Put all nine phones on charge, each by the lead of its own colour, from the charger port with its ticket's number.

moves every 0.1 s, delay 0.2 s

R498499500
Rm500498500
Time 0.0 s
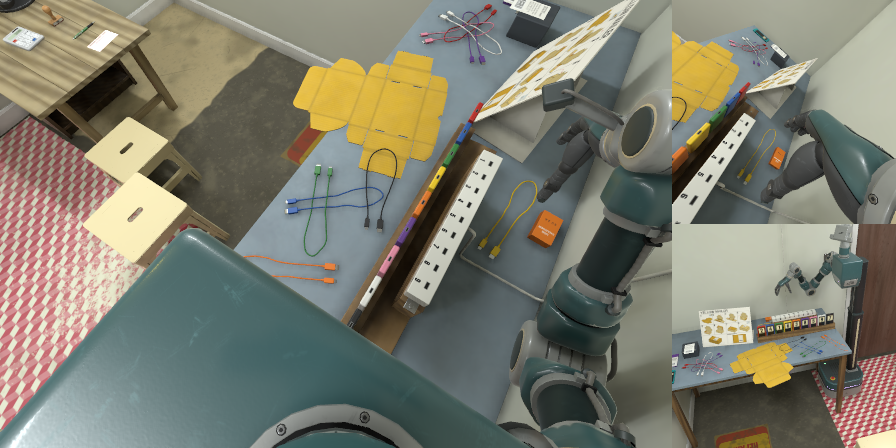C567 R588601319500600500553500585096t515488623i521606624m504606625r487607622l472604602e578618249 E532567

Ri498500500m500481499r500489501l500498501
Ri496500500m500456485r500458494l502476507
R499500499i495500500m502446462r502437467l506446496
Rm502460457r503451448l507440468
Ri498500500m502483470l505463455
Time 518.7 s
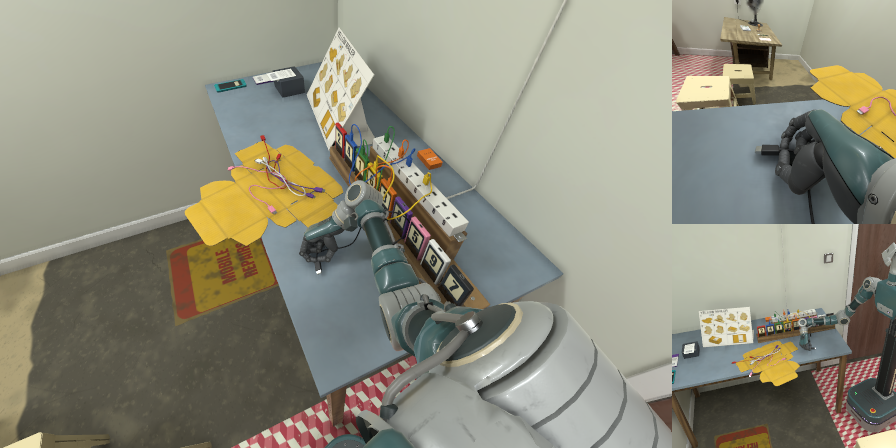C550 R486674362492591460402500519000t517539605i520552607m507544564r490541558l478541552e533629299 E461550

R476460465516513498500t502510495i502490494e523514457
R479456466521511498500t503512493i503488492r499502500e530509463
R482453471525509497500t503514492i503486491r500502500e526505471
R488452479528508495500t503516491i504485489
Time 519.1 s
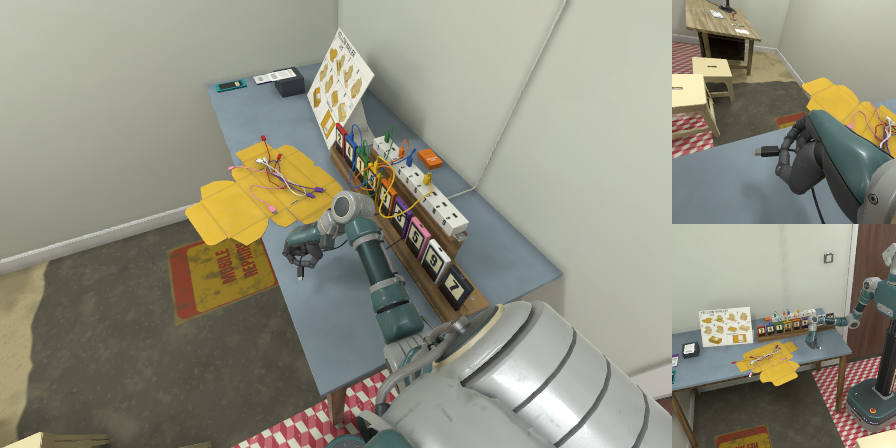C550 R477660351489597480407497536000t517538605i519552608m507545562r490542556l478542550e541635281 E461550

R493452486530506493500t503517490i504484488
R497453491530505492500t502517489i504485489
R500453496531504491500t501514492i503487492m500500501l500500501
R503453499530504489500t500512493i502488493r500499501
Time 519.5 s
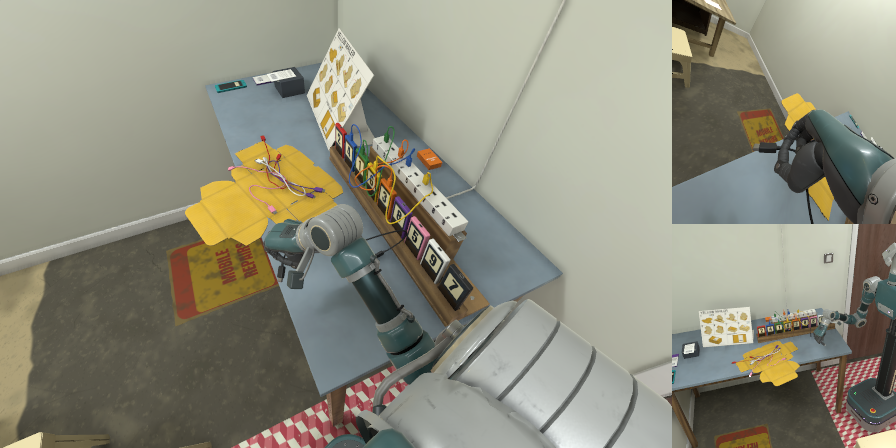C550 R473640345497597522410487543000t519541605i520549606m507545562r490543556l478542550e545636274 E461550

R504451501528504488500t501513492i503488492m500500502
R504448503525505489500m500500501e486499516
R505446504522507489500t500512493i502489493r500501499
R506444505518509489500t500508496i502492496m500500499
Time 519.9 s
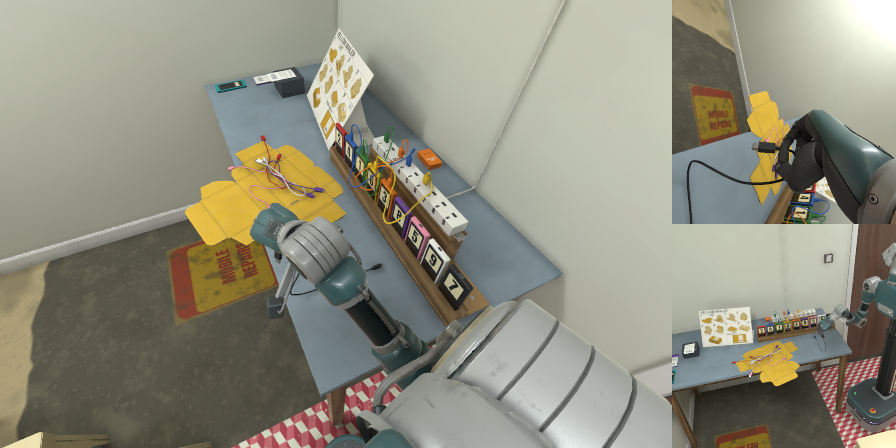C550 R474620347512579560411482541000t519540606i520549607m507545563r490542557l478542551e543636277 E461550

R506443507515511490500t500510494i502491494
R507442508512512491500t501509495i502492495
R507441508510512492500
R507440508509512493500
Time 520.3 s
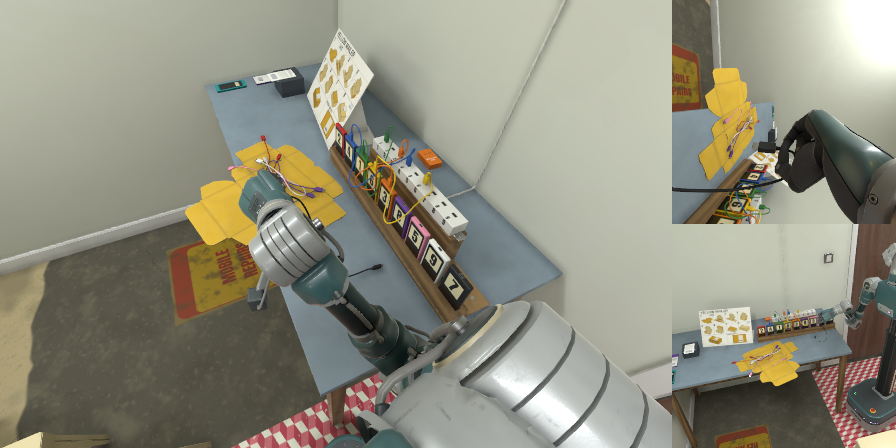C550 R478595350531559574414483549000t518540606i520549607m507545563r490543556l478542551e528632292 E461550

R508440508508511493500
R508443507506509494500
R507446505505506495500
R506452503504501498500
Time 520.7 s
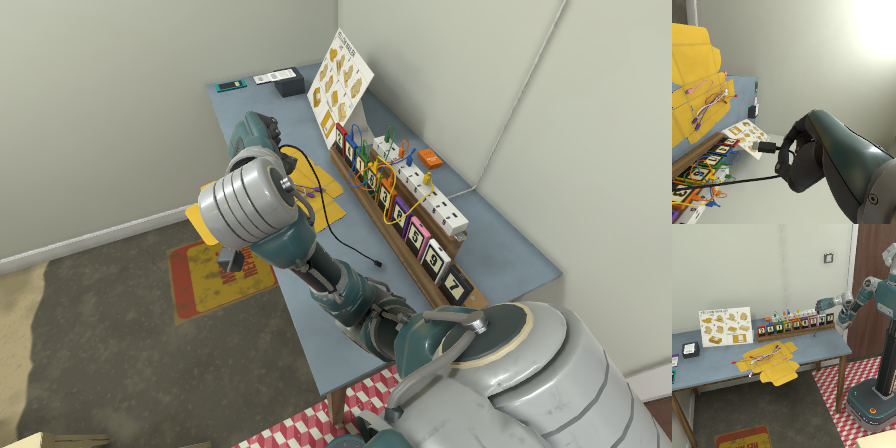C550 R482570354548547574422485560000t518540606i520549607m507545563r490543556l478542551e512619310 E461550

R505459501503498500500e477473516
R505467500502496501500e477481507
R503474500502496500500e479486502
R502485499
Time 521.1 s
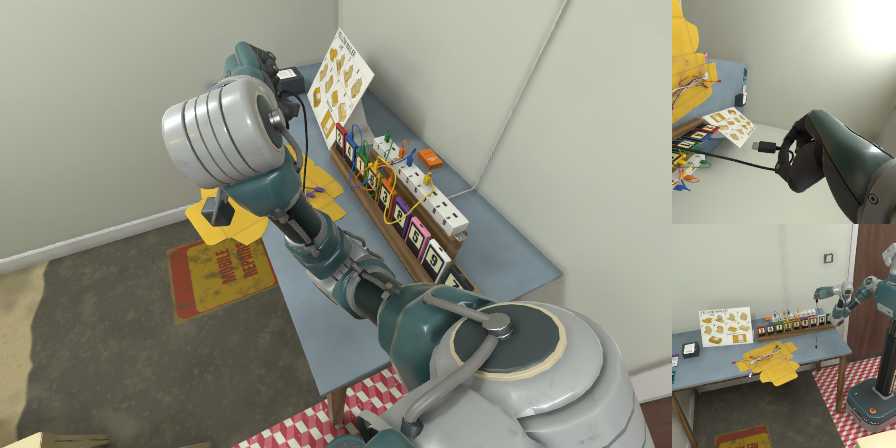C550 R485552356550542576422484561000t518540606i519549607m507545563r490543556l478542551e501607318 E461550

hold
hold
hold
R499499498
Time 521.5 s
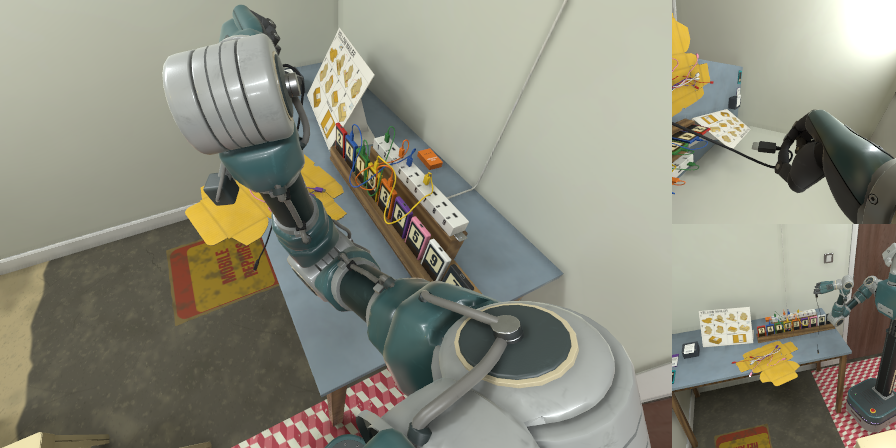C550 R485546356548541577420483558000t518540606i519549607m507545563r490543556l478542551e498605318 E461550

hold
hold
hold
hold
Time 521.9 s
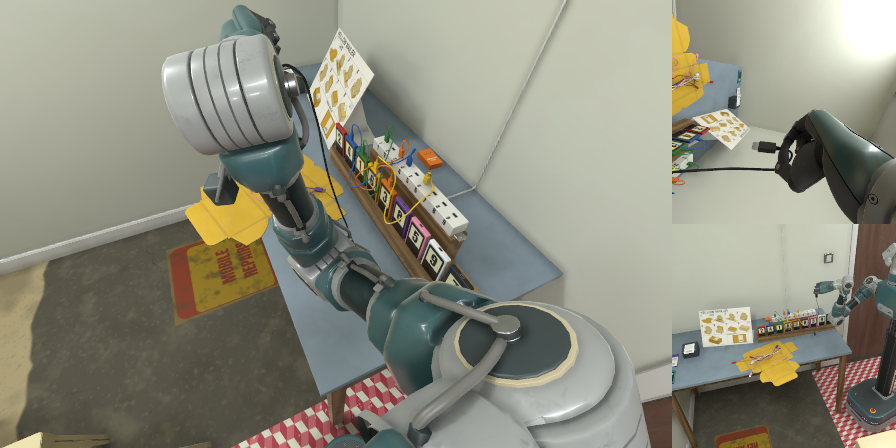C550 R485546356548541577420483558000t518540606i520549607m507545563r490543556l478542551e498605318 E461550

hold
hold
hold
hold
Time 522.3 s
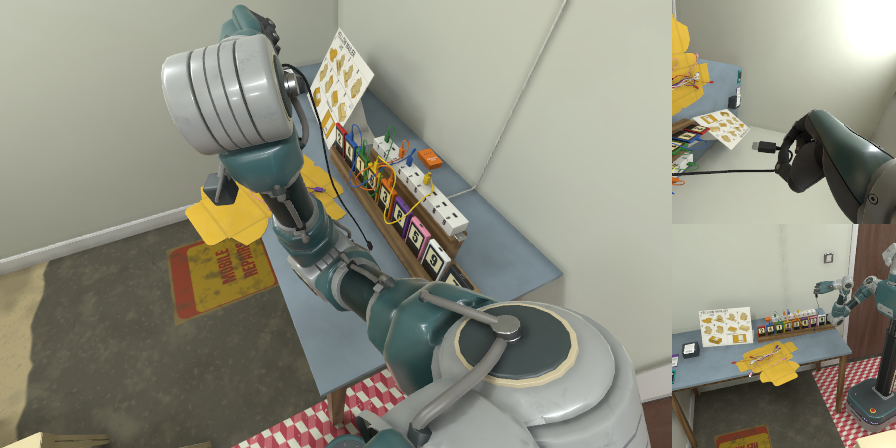C550 R485546356548541577420483558000t518540606i520549607m507545563r490543556l478542551e498605318 E461550

hold
hold
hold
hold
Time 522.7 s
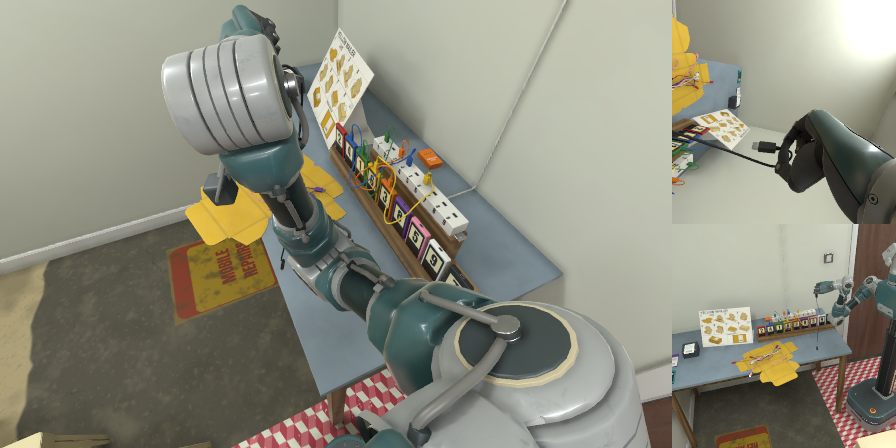C550 R485546356548541577420483558000t518540606i520549607m507545563r490543556l478542551e498605318 E461550

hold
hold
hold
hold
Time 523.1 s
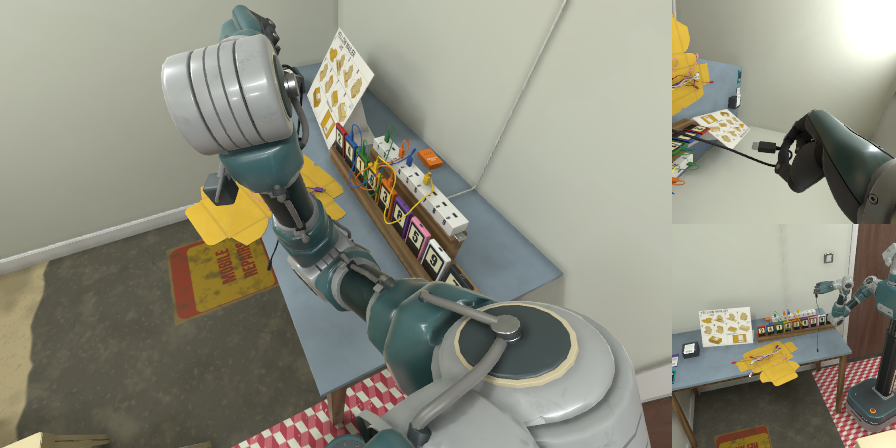C550 R485546356548541577420483558000t518540606i520549607m507545563r490543556l478542551e498605318 E461550

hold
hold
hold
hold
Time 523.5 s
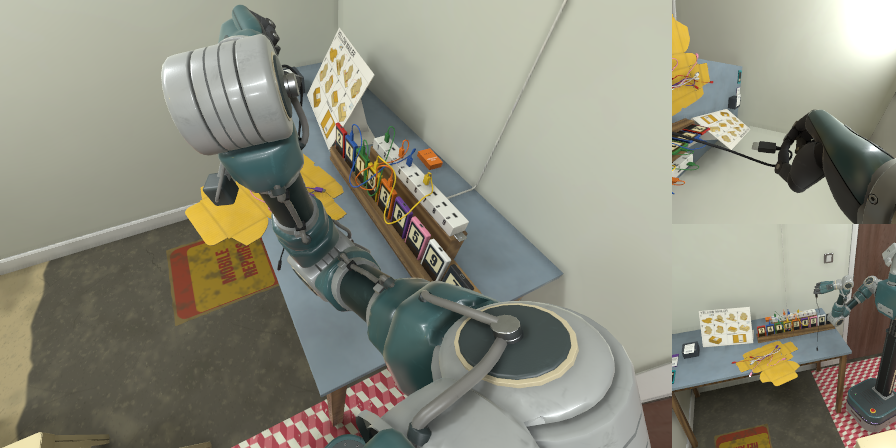C550 R485546356548541577420483558000t518540606i520549607m507545563r490543556l478542551e498605318 E461550

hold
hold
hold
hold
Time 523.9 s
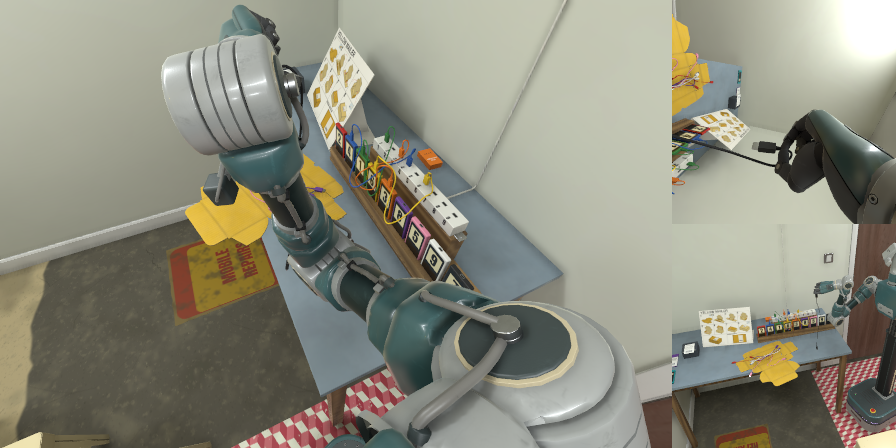C550 R485546356548541577420483558000t518540606i520549607m507545563r490543556l478542551e498605318 E461550

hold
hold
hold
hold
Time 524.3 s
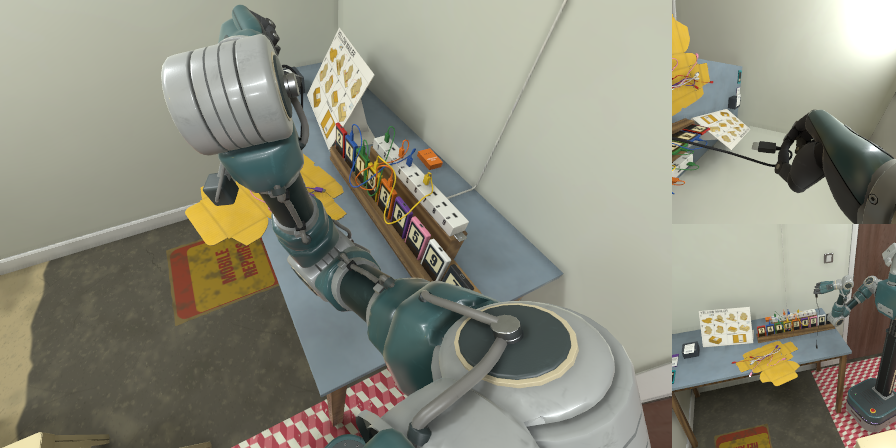C550 R485546356548541577420483558000t518540606i520549607m507545563r490543556l478542551e498605318 E461550

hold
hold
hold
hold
